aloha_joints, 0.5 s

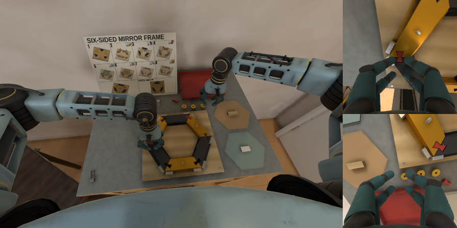R joints 88 48 -103 95 87 -76 -34, 495 -223 80, 0 0 -100, 15 99 0, 22, tips 19 -19 131, 19 19 131, -19 19 131, -19 -19 131. L joints 80 29 -103 117 -98 81 0, 316 59 53, -14 5 -99, 1 -100 -5, 17, tips 19 17 131, 19 -17 131, -19 -16 131, -19 16 131. Torso joints 751. Base. Head -5 58. Camera 123 -7 587, 53 -5 -85, -9 -100 0
[1.396, 0.511, -1.792, 2.045, -1.716, 1.420, 0.000, 0.15, 0.019, 0.017, 0.131, 0.019, -0.017, 0.131, -0.019, -0.016, 0.131, -0.019, 0.016, 0.131, 1.540, 0.839, -1.796, 1.663, 1.526, -1.325, -0.589, 0.19, 0.019, -0.019, 0.131, 0.019, 0.019, 0.131, -0.019, 0.019, 0.131, -0.019, -0.019, 0.131, 0.751, 0.000, 0.000, 0.000, -0.088, 1.012]

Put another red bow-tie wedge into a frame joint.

[1.450, 0.588, -1.731, 1.927, -1.624, 1.464, -0.211, 0.20, 0.019, 0.019, 0.131, 0.019, -0.020, 0.131, -0.019, -0.019, 0.131, -0.019, 0.019, 0.131, 1.540, 0.837, -1.796, 1.661, 1.526, -1.325, -0.590, 0.20, 0.019, -0.019, 0.132, 0.019, 0.019, 0.132, -0.019, 0.019, 0.131, -0.019, -0.019, 0.131, 0.751, 0.000, 0.000, 0.000, -0.088, 1.012]
